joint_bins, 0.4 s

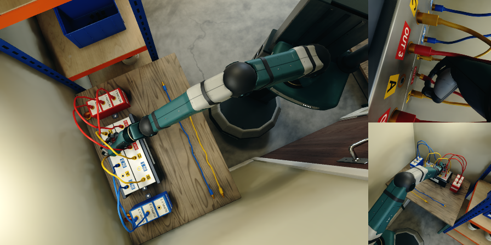R joints 44 59 69 -18 -62, 636 -588 133, 10 -84 -53, 99 3 14, 1, tips 18 34 107, 18 56 109, 6 46 62. Torso joints 657. Base. Camera 522 -269 1032, -11 -6 -99, -42 91 -1

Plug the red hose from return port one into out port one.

128 135 115 133 127 0 129 129 127 128 127 127 128 128 128 128 128 128 128
